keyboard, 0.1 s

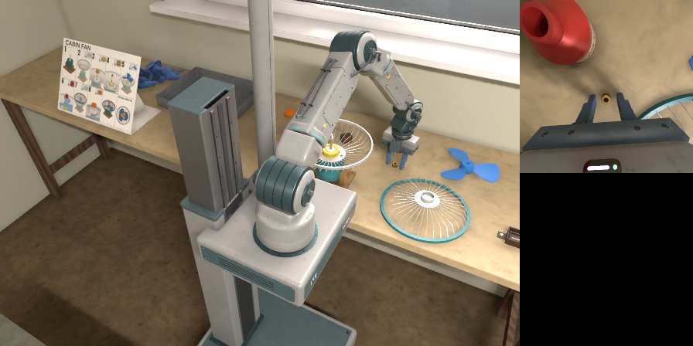R 419 968 1117, -1 100 0, 78 0 -63, 38. Base. Camera 1753, -3 66 75, 100 5 0

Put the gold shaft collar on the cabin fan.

> x38
